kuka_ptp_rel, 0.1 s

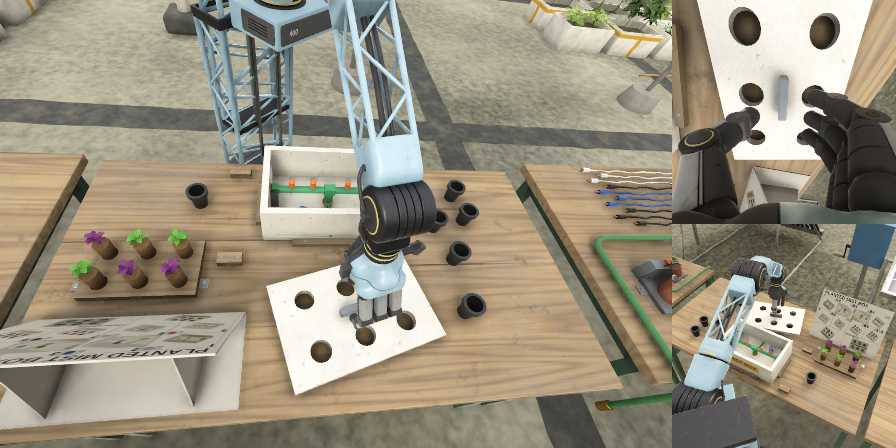R joints 35 64 2 61 -2 53 -2, 793 -489 112, 3 -2 -100, 86 -50 4, 59, tips 0 -45 176, 30 37 178, 0 37 178, -30 38 178. Torso joints 581. Camera 859 -771 716, -30 51 -81, 77 63 12

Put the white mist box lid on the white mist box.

PTP_REL {A1 -0.08, A2 0.29, A3 -0.06, A4 -0.12, A5 0.01, A6 -0.15, A7 0.04}
GRIP(50.2)
SET_thumb({thumb_x 0.0, thumb_y 2.7, thumb_z 0.0})
SET_ring({ring_x 0.0, ring_y -1.7, ring_z -0.4})
